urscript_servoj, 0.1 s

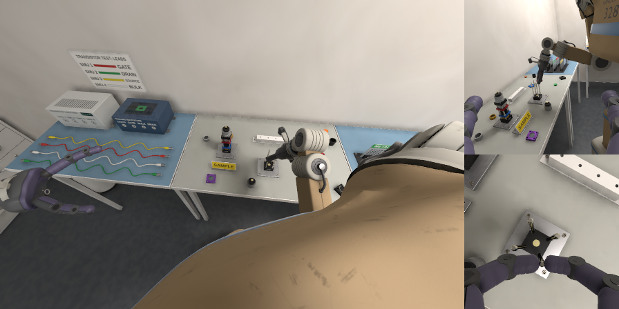R joints -10 -11 24 135 5 -97 67, 305 -380 110, 40 -9 -91, -16 -99 3, 4, tips 0 -10 128, 0 10 130. L joints 58 44 -50 73 -79 58 100, 376 159 332, -23 -97 -7, -96 24 -12, 126, tips 0 75 146, 0 -74 147. Torso joints 637. Base. Camera 78 -35 646, 50 -29 -81, -50 -87 0
servoj([-0.1774, -0.1901, 0.4268, 2.3556, 0.0865, -1.6951, 1.1678]) # right
rq_move(247) # right
set_thumb([0.000, -0.010, 0.128]) # right
set_index([0.000, 0.010, 0.130]) # right
servoj([1.0144, 0.7611, -0.8789, 1.2736, -1.3818, 1.0142, 1.7533]) # left
rq_move(0) # left
set_thumb([0.000, 0.075, 0.146]) # left
set_index([0.000, -0.074, 0.147]) # left
set_torso([0.637])
set_base([0.000, 0.000, 0.0000])

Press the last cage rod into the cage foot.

servoj([-0.1550, -0.1652, 0.4196, 2.4029, 0.0787, -1.7708, 1.1931]) # right
rq_move(223) # right
set_thumb([0.000, -0.017, 0.129]) # right
set_index([0.000, 0.017, 0.130]) # right
servoj([1.0124, 0.7630, -0.8774, 1.2758, -1.3819, 1.0145, 1.7529]) # left
set_base([0.000, 0.000, -0.0001])
